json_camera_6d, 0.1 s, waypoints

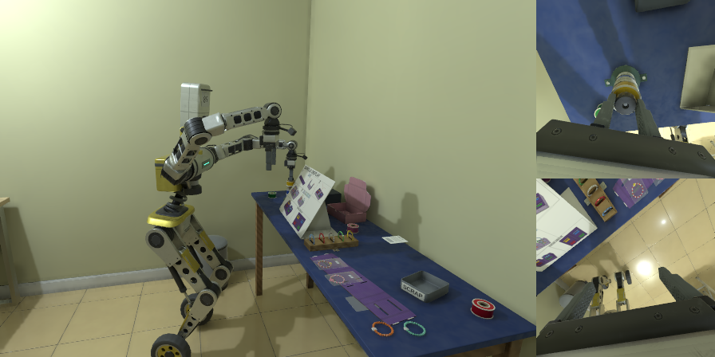R 12 -56 1231, -1 97 23, -15 22 -96, 110. L 145 -3 1963, -2 97 23, -12 23 -97, 35. Base. Camera 589, 1 -97 -23
{"right": {"position": [0.012, -0.056, 1.231], "rotation": [0.988, 0.046, -0.145, -0.152, 0.224, -0.963], "gripper": 0.110}, "left": {"position": [0.145, -0.003, 1.963], "rotation": [0.992, 0.044, -0.115, -0.122, 0.226, -0.966], "gripper": 0.035}, "base": [0.000, 0.000, 0.000]}

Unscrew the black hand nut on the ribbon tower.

{"right": {"position": [0.011, -0.056, 1.231], "rotation": [0.988, 0.046, -0.145, -0.152, 0.224, -0.963], "gripper": 0.110}, "left": {"position": [0.145, -0.004, 1.963], "rotation": [0.924, -0.081, 0.374, 0.382, 0.224, -0.897], "gripper": 0.021}, "base": [0.000, 0.000, 0.000]}
